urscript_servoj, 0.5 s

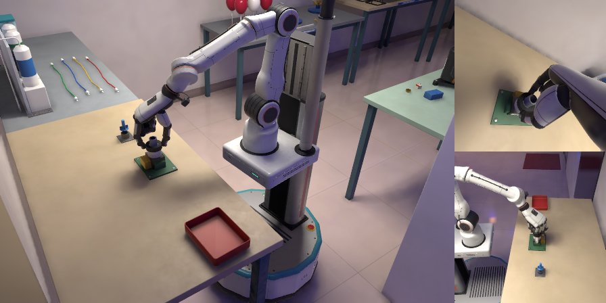R joints 10 -16 128 -29 39 20, 515 -103 100, -1 -1 -100, 89 -46 -1, 31, tips 23 30 177, 22 103 178, 9 63 90, -15 60 80, -31 59 73. Torso joints 404. Base. Camera 1058 938 866, -54 -62 -57, -76 65 1
servoj([0.1802, -0.2761, 2.2420, -0.5112, 0.6840, 0.3424])
rq_move(196)
set_thumb([0.023, 0.030, 0.177])
set_index([0.022, 0.103, 0.178])
set_middle([0.009, 0.063, 0.090])
set_ring([-0.015, 0.060, 0.080])
set_little([-0.031, 0.059, 0.073])
set_torso([0.404])
set_base([0.000, 0.000, 0.0000])

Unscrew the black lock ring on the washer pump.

servoj([0.3140, -0.2701, 2.2378, 0.0159, 0.6323, -0.4347])
rq_move(224)
set_thumb([0.024, 0.062, 0.168])
set_index([0.026, 0.072, 0.170])
set_middle([0.009, 0.064, 0.089])
set_ring([-0.014, 0.062, 0.079])
set_little([-0.030, 0.059, 0.073])
